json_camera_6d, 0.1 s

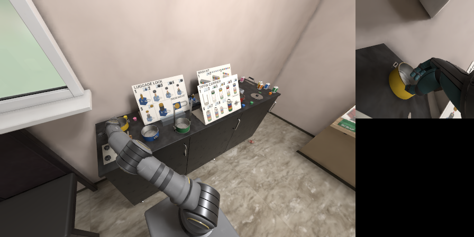R -415 50 810, -14 47 87, -38 -84 39, 23, tips 13 21 104, 18 57 106, 4 57 105. Base. Head -30 42. Camera 654, 0 -74 -67
{"arm": {"position": [-0.415, 0.050, 0.810], "rotation": [-0.915, 0.274, -0.297, -0.379, -0.838, 0.393], "gripper": 0.023, "thumb": [0.013, 0.021, 0.104], "index": [0.018, 0.057, 0.106], "middle": [0.004, 0.057, 0.105]}, "base": [0.000, 0.000, 0.000], "head": [-0.523, 0.734]}

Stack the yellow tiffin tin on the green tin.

{"arm": {"position": [-0.415, 0.053, 0.813], "rotation": [-0.915, 0.275, -0.296, -0.379, -0.838, 0.393], "gripper": 0.021, "thumb": [0.013, 0.024, 0.104], "index": [0.018, 0.054, 0.106], "middle": [0.003, 0.055, 0.105]}, "base": [0.000, 0.000, 0.000], "head": [-0.523, 0.734]}
